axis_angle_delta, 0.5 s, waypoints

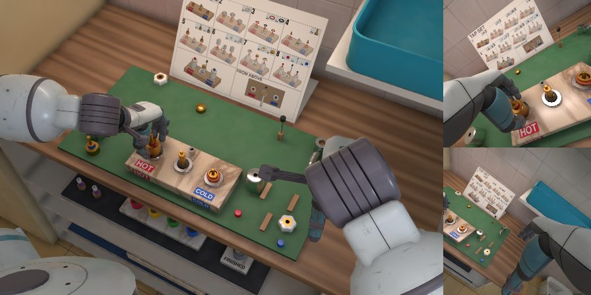R 627 -79 365, 0 0 -100, 90 44 0, 119, tips 21 -14 152, 30 130 154, 6 130 155. L 567 403 81, 0 -2 -100, -91 -43 1, 43, tips 21 -26 153, 33 -90 154, 9 -90 154. Base. Camera 237 -276 1043, 38 46 -80, 76 -65 -1

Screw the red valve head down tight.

right position: 0.1 0.0 0.0; rotation: 0.86 0.50 0.12 0.1
left position: 0.1 0.0 0.0; rotation: 0.03 0.00 1.00 27.0; gripper: 4.3; thumb: 0.0 0.0 0.0; index: 0.0 0.0 0.0; middle: 0.0 0.0 0.0
base: 0.0 0.0 0.0
